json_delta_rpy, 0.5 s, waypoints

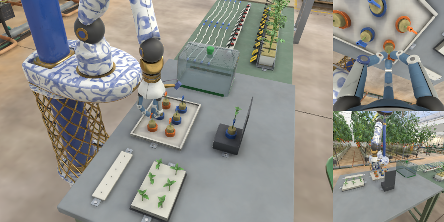R 373 -98 84, -1 0 -100, 9 -100 0, 8, tips 0 -12 146, 11 6 146, -11 6 146. Base. Camera 726 -745 719, -32 69 -65, 90 43 3

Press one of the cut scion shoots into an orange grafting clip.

{"arm": {"position": {"x": 4.6, "y": -6.8, "z": 18.4}, "rotation": {"roll": 0.0, "pitch": 0.0, "yaw": 3.7}, "grip": 0.14, "thumb": {"thumb_x": 0.0, "thumb_y": -8.5, "thumb_z": 0.0}, "index": {"index_x": 6.0, "index_y": 4.1, "index_z": 0.0}, "middle": {"middle_x": -6.6, "middle_y": 4.1, "middle_z": 0.0}}, "base": {"forward": 0.1, "left": 0.1, "turn_left": 0.0}}
